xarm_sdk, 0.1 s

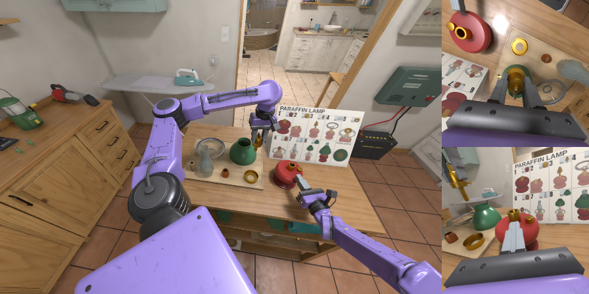R 581 188 110, 40 91 -7, 91 -40 0, 0. L 496 384 235, -1 0 -100, -86 50 0, 33. Base. Head 57 46. Camera 93 67 687, 38 58 -72, 83 -55 0
right.set_servo_cartesian([581.0, 187.6, 109.7, 179.1, -86.0, 67.1])
right.set_gripper_position(0)
left.set_servo_cartesian([495.9, 384.4, 235.4, 179.8, -0.2, -120.2])
left.set_gripper_position(296)
base.move(0.0, 0.0, 0.0)
head.move(56.6, 45.9)

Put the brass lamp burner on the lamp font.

right.set_servo_cartesian([581.2, 187.7, 104.8, 181.5, -85.1, 64.6])
right.set_gripper_position(2)
left.set_servo_cartesian([539.3, 332.0, 228.2, 179.9, 0.2, -104.2])
left.set_gripper_position(0)
base.move(0.1, 0.0, 0.0)
